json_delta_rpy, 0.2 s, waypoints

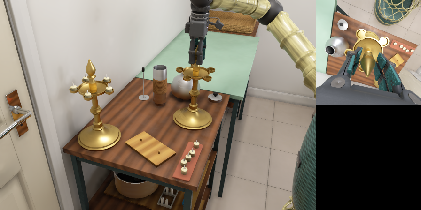R 606 -208 292, -1 0 -100, -2 100 0, 44. Camera 412 822 727, 27 -80 -53, -95 -33 0

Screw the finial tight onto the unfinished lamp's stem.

{"arm": {"position": {"x": -0.2, "y": -0.5, "z": 0.8}, "rotation": {"roll": -0.2, "pitch": -0.3, "yaw": -16.5}, "grip": 0.19}}
